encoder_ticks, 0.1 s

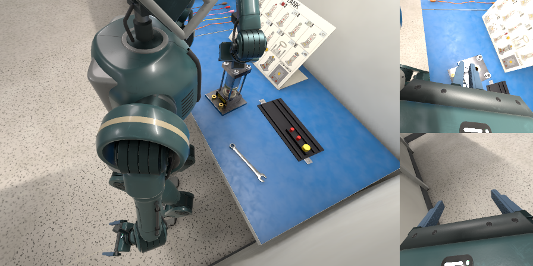R joints 1 24 -114 36 -79 43 -166, -183 -310 478, -82 -1 -57, -1 100 0, 110. L joints 152 8 -125 126 -45 94 172, 268 175 1120, -2 70 -71, 100 5 2, 12. Torso joints 406. Base. Camera 134 -428 1568, 6 55 -84, 100 2 9
2059,2320,752,2454,1152,2537,157,110,3781,2142,627,3485,1535,3113,4007,12,406,0,0,2048

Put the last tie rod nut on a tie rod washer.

2060,2322,751,2458,1150,2537,160,110,3804,2138,607,3496,1559,3096,4008,8,406,0,0,2048
